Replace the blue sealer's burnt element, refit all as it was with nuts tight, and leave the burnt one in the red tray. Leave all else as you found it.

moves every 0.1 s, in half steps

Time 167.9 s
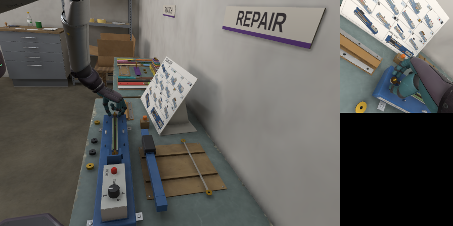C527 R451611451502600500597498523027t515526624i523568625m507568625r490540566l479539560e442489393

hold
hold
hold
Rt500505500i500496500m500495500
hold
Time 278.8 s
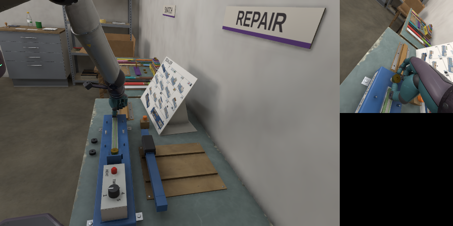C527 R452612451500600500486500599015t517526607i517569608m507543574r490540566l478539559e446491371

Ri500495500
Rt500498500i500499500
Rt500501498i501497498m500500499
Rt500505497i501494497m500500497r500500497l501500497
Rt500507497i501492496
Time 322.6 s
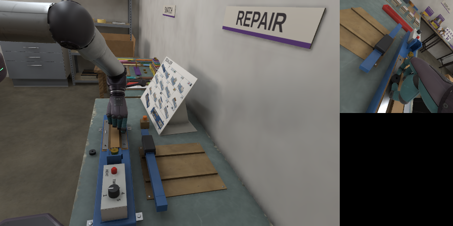C527 R466612419500600500523500403016t517525608i517568609m507545563r490542556l478542551e448514372

Rr500498506l500498504
Rt500501499i500500499m500500506r500498504l501498506
R503498505m499500506r500500504
R507500517i500499500r500500504l501500504
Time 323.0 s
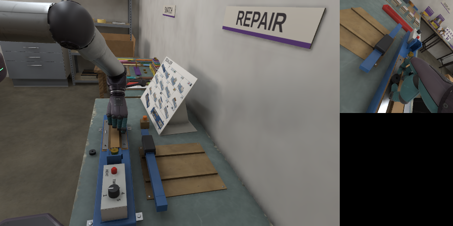C527 R466612419500600500523500403018t517524607i517570607m507544571r490540562l479539557e448514372

R501500520l500500502
R484500512m500500501r500500502
R467500503l500500501
R457500503i500496499
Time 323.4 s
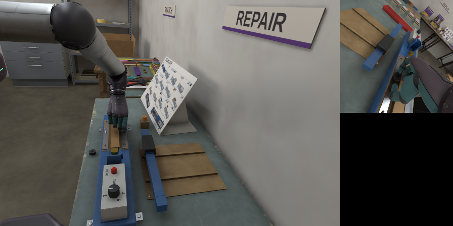C527 R466612421500600500523499403019t517524607i517573609m506544574r490540566l479539559e448514374

R463502488i501494499
R486500459
R509498447i501496499
R522498465i500500499
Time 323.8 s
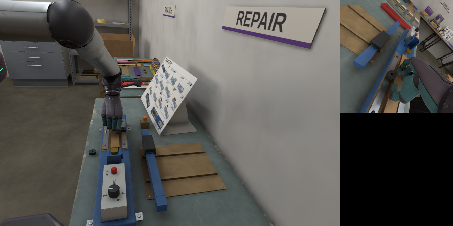C527 R462613417500600500523500403016t517524607i517567608m506544574r490540566l479539560e448513370

R530498493i499501500
R537498510
R543498509i500501501
R547500499t505501499i500501500
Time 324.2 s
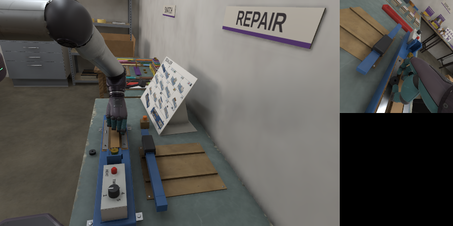C527 R467612417500600500523500403018t514523607i517568608m506544574r490540566l479539560e448513371

R533500509e500512510
R510500536500500500500t503502498
R488498551
R475498532t499500500
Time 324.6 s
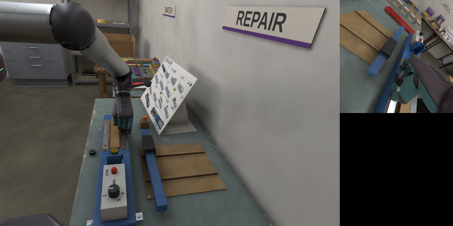C527 R471613421500600500523500403017t518525606i517569608m506544574r490540566l479539560e448515374

R467498503
R460498485
R451500488
R446500497
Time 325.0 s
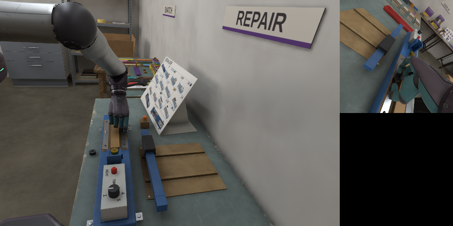C527 R466612421500600500523499403019t517525606i517573608m506544574r490540566l479539560e448514374

R463500488i500495499
R486500459i500494499
R511500447
R522498463i499500500
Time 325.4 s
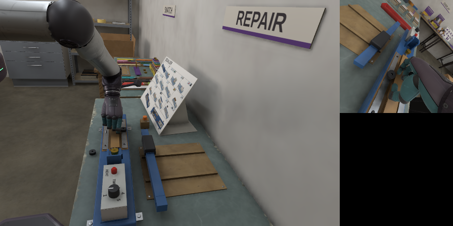C527 R462613417500600500523500403016t517525606i517568607m506544574r490540566l479539560e448513370

R530498493i500501500
R537498510e501512508
R543498509e501512508
R547498499t504501500
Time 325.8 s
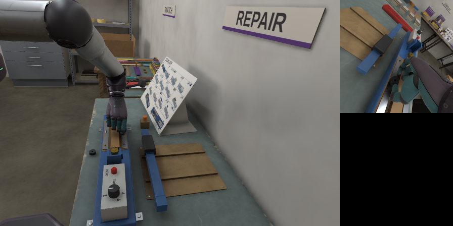C527 R467612417500600500524500403018t515524607i517569608m506544574r490540566l479539560e448514370

R533498507t504501500
R512500536t503502499
R488500551t501501499
R474500534t499500500
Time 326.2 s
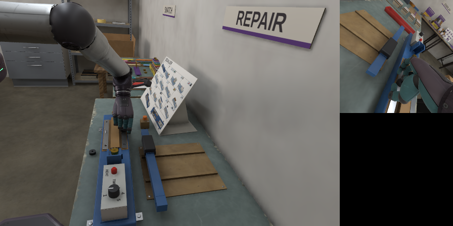C527 R471613421500600500523500403016t519525606i517569608m506544574r490540566l479539560e448515375

R465498503
R460498485
R450498486
R444500497
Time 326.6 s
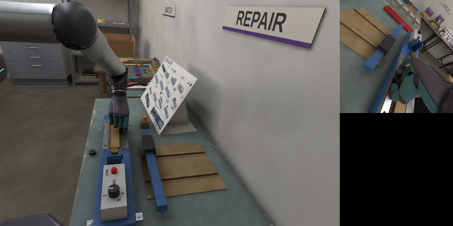C527 R466612421500600500523499403019t517525607i517573608m506544574r490540566l479539560e448514374

R463500488i499496499
R488500460i500495499
R511500447i500498500
R522498463
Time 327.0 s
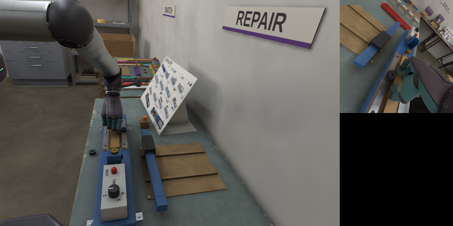C527 R462613417500600500523500403017t517524607i517568608m506544574r490540566l479539560e448513370

R530498493i500501500e500506498
R537498510e501510508
R543498509
R547498499
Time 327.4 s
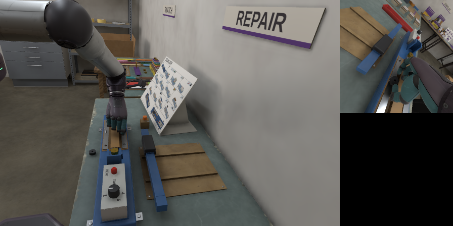C527 R467612417500600500524500403018t514523607i517569608m506544574r490540566l479539560e448514370

R533500509t504502499
R512500536
R488500551
R475498532t499500500
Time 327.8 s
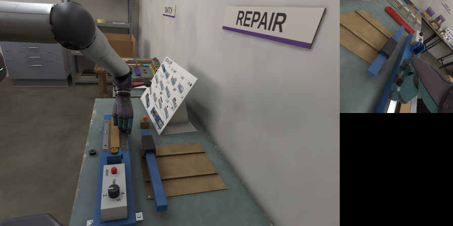C527 R471613421500600500523500403016t518525606i517569608m506544574r490540566l479539560e448515375

R467498503
R460498485
R451500488
R446500497
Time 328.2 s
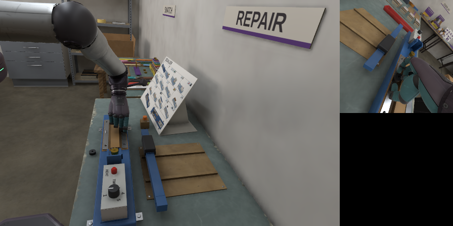C527 R466612421500600500523499403018t517525606i517573608m506544574r490540566l479539560e448514374

R463500488i500495499
R486500459i500495499e500498464
R511498445
R522498463i500499500
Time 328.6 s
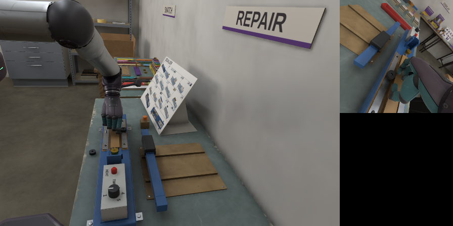C527 R462612417500600500523500403016t517525606i517568608m506544574r490540566l479539560e448513370

R530498493i500501500
R537500512
R543498509
R547500499t505501500
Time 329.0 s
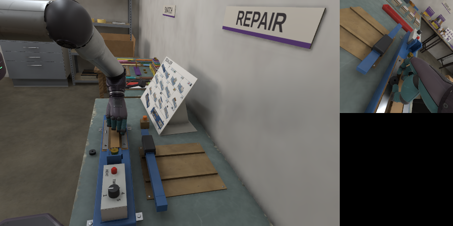C527 R467612417500600500524500403018t514524607i517569608m506544574r490540566l479539560e448513370

R533500507t504501499
R512500536
R488498551
R474498534t499500500
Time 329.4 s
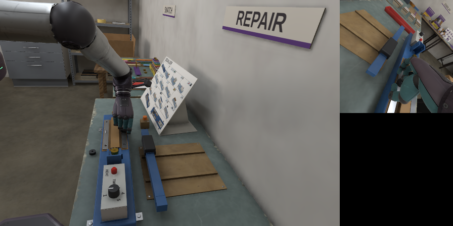C527 R471613421500600500523500403017t518525606i517569608m506544574r490540566l479539560e448514375

R467498503
R460498485e500500486
R463498480e501502484
R477498480e503502478
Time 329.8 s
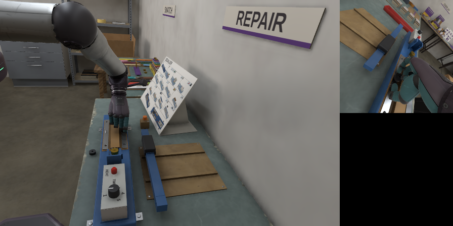C527 R466613421500600499523499403019t517525606i517573608m506544574r490540566l479539560e448514374

R501498484i500495499
R508500487i500496499
hold
Ri499500500
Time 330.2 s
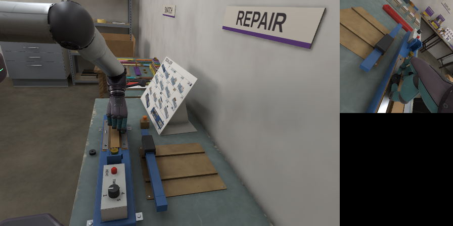C527 R466613419500600500523500403017t517524606i517568607m506544574r490540566l479539560e448514372

Ri500501500
hold
R500498500
R507498509
R511498518
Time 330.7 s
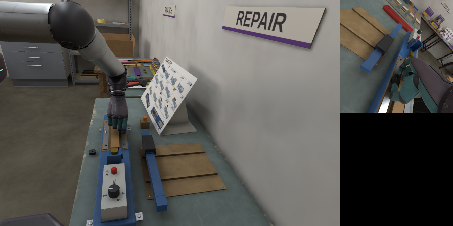C527 R467612420500600500523500403017t517525606i517569607m506544574r490540566l479539560e448514372

R497498516
R477498506
R461500502i500498500
R458500497
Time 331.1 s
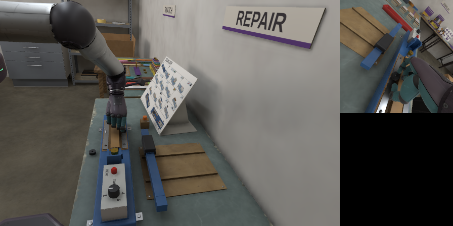C527 R464612421500600500523500403018t517525606i517572608m506544574r490540566l479539560e448514374

R474500474i500496500
R496500449i500496500
R516498452
R526498478i500500499
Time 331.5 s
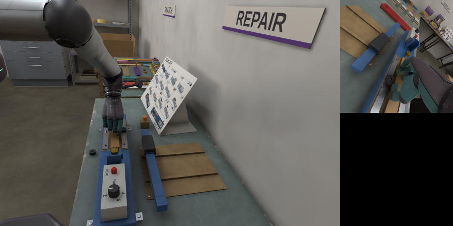C527 R463612415500600500523500403017t517524606i517568608m506544574r490540566l479539560e448513369

R534498503i500501500
R543500511
R548500504t505501500
R545500499t506502499
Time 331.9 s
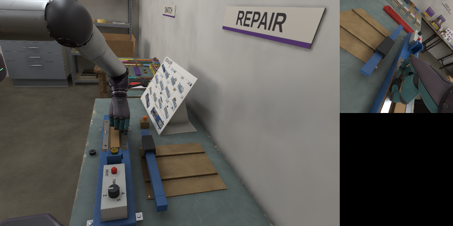C527 R470612417500600500524500403019t516523608i517569608m506544574r490540566l479539560e448513371

R523500520t505503499e501516520
R498498548
R478498547t499500500
R471500518
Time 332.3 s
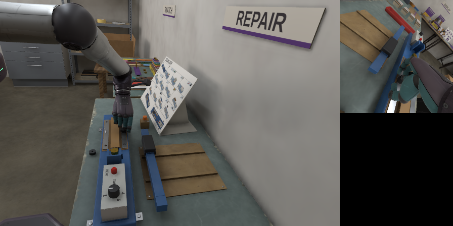C527 R470612423500600499523500403016t518525606i517569608m506544574r490540566l479539560e448515375

R463500492
R458498483
R449500492
R454500497
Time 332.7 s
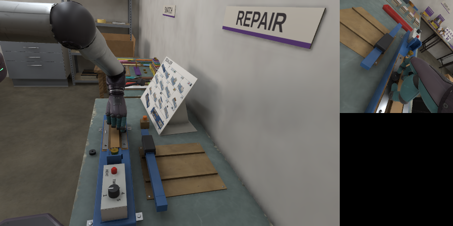C527 R465612421500600500523500403018t517525606i517572608m506544574r490540566l479539560e448514373

R476500474i500496499
R498500449i500496499
R518498452i500499500
R526498478
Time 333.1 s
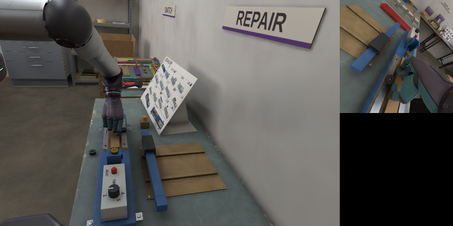C527 R464612415500600500523500403017t517524607i517568608m506544574r490540566l479539560e448513369

R534498503
R543500511
R548500504t505501500
R545500499t506502499
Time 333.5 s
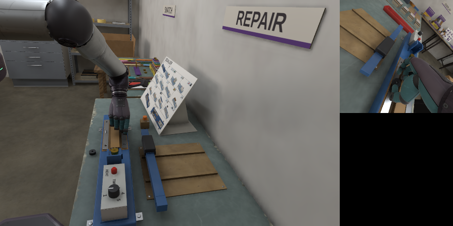C527 R470612417500600500524500403018t516523608i517569608m506544574r490540566l479539560e448513371

R523500520t504503499e501516520
R498498548t502502499
R478498547t499500500
R471498518
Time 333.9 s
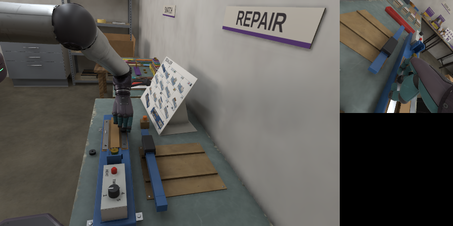C527 R470612423500600499523500403016t518525606i517569608m506544574r490540566l479539560e448515375

R463500492
R458498483
R449500492
R452500496
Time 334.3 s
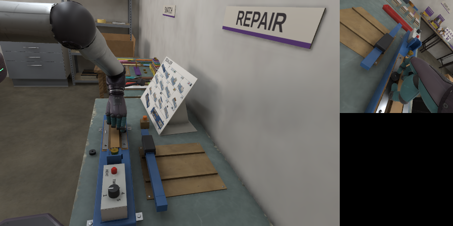C527 R464612421500600500523500403018t517525607i517571608m506544574r490540566l479539560e448514373

R476500474i500497499
R498502449i500497499
R518500452
R526498478
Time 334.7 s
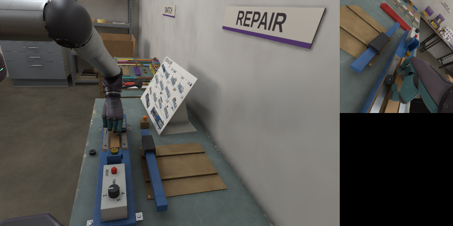C527 R463613415500600500523500403017t517525607i517569608m506544574r490540566l479539560e448513369

R534498503i500501500
R543498511
R548498504
R545500499t506502499
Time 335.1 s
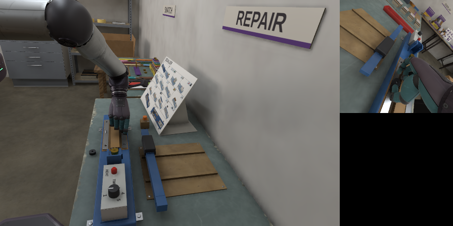C527 R470612417500600500524500403019t516523608i517570608m506544574r490540566l479539560e448513371

R523502520t505503498i500499500e500514522
R500500549t502502498e500518538
R478498547t499500500
R471498518
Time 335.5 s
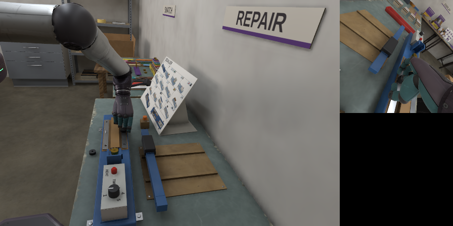C527 R470612423500600500523500403016t518525606i517569608m506544574r490540566l479539560e448515375

R463498492
R462498482
R471500479i499500500
R491500480
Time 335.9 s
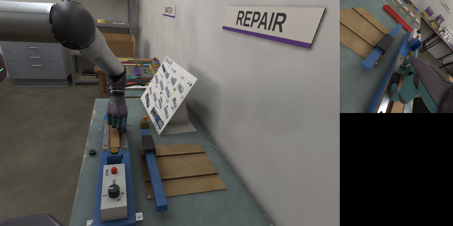C527 R466612420500600500523500403017t517525606i517570608m506544574r490540566l479539560e448514373

R506500485i500497499
hold
Ri500499500
R501498496
hold
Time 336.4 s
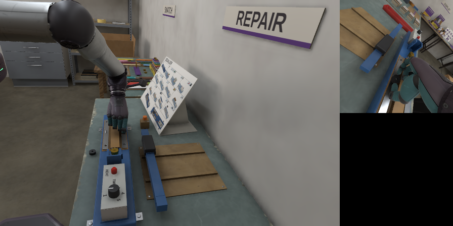C527 R467612419500600500523500403016t517525606i517569608m506544574r490540566l479539560e448514372

hold
hold
R504498511
R507498519
R493498517
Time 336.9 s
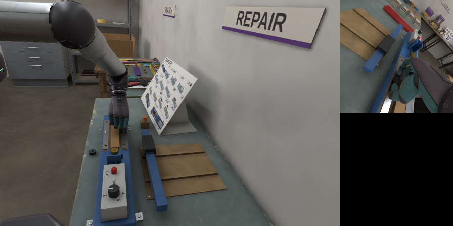C527 R468612420500600500523500403016t517525606i517569608m506544574r490540566l479539560e448514373

R475500506
R459500502i500499499
R458500499i500497499
R474500476
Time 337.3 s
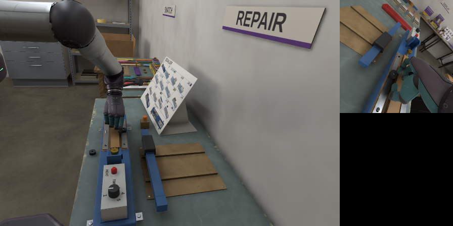C527 R462612421500600500523500403017t517525606i517570608m506544574r490540566l479539560e448514374

R496500449e499492455
R518498452e499494457
R526498478
R534500505
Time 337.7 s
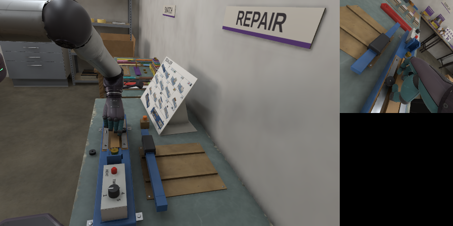C527 R464612415500600500523500403017t515524606i517569608m506544574r490540566l479539560e448513368

R543498511
R548500504t505501500
R545500499t506502499
R523500520t505503499
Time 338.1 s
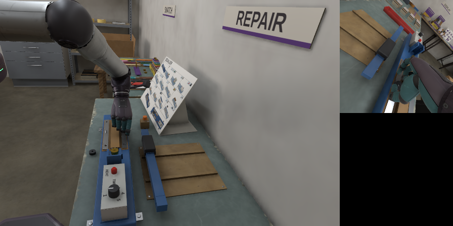C527 R472613417500600500523500403017t518524607i517569608m506544574r490540566l479539560e448513370

R498498548t501502499
R478498547t499500500
R469498517
R463500492
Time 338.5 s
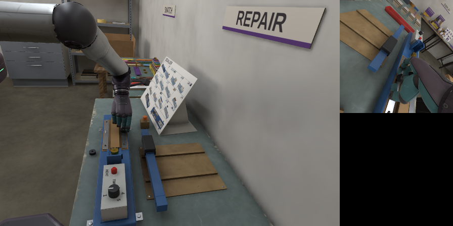C527 R470612423501600500523500403016t518525606i518568608m506544574r490540566l479539560e448514376

R458498485
R447498491i499501500e500502486
R442500493
R460502471
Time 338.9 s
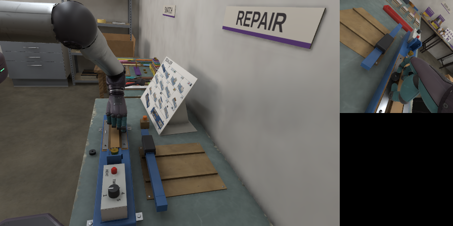C527 R465612421501600500524499403019t517525606i519573608m506544574r490540566l479539560e449514373

R482502448i498495499
R518500452
R530500478i500499500
R536498506
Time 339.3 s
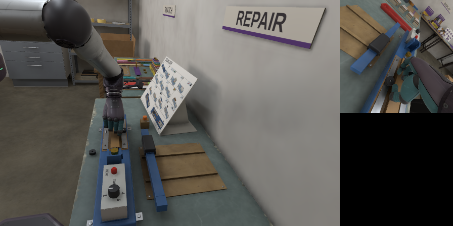C527 R464613415500600500523500403017t514524606i517568608m506544574r490540566l479539560e448513368

R538498514i500501500
R526498516t505501500
R509498518500494498500t509501500
R501494516502460498500
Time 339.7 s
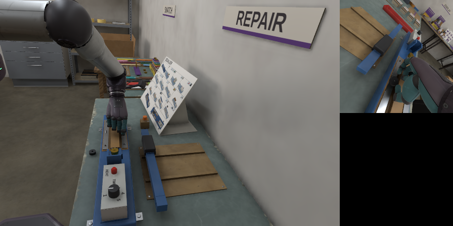C527 R466613417500600499526499403015t508527606i517569608m506544574r490540566l479539560e448513371

R502492512502418498500t513500500e497462483
R503490505500386500500t511499500e494444465
R496492497500372500500t501499500e490438450
R497490495500370500500t498499500e487434445
